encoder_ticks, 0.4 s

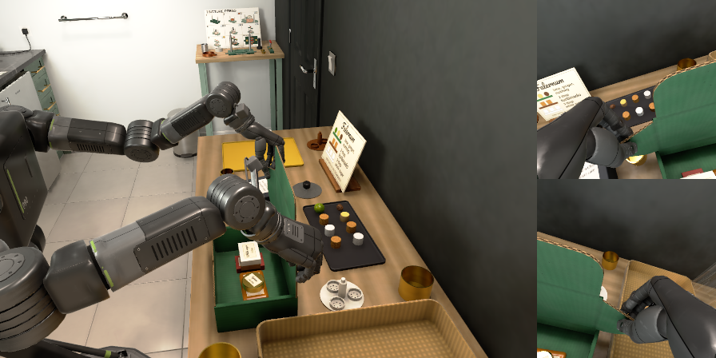R joints 105 57 -97 76 -92 59 -136, 611 -370 210, 4 31 -95, 95 -30 -6, 0, tips 15 40 125, 21 53 125, 3 54 125, -13 54 122, -27 51 110. L joints 76 -6 -34 56 27 -86 44, 652 -40 210, -4 -31 -95, -100 -6 6, 0, tips 15 -37 125, 22 -49 125, 4 -50 125, -13 -49 122, -27 -49 109. Torso joints 317. Base. Camera 428 -911 731, 21 83 -51, 97 -26 -3
3248,2699,941,2910,1000,2724,503,0,15,40,125,21,53,125,3,54,125,-13,54,122,-27,51,110,2916,1985,1667,2689,2359,1068,2554,0,15,-37,125,22,-49,125,4,-50,125,-13,-49,122,-27,-49,109,317,0,0,2048

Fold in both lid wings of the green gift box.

3280,2686,906,2959,926,2812,773,0,17,62,116,21,46,121,4,49,123,-12,49,120,-27,51,110,2951,1986,1573,2684,2378,995,2800,0,17,-59,116,20,-41,122,4,-47,123,-12,-45,120,-27,-49,109,317,0,0,2048
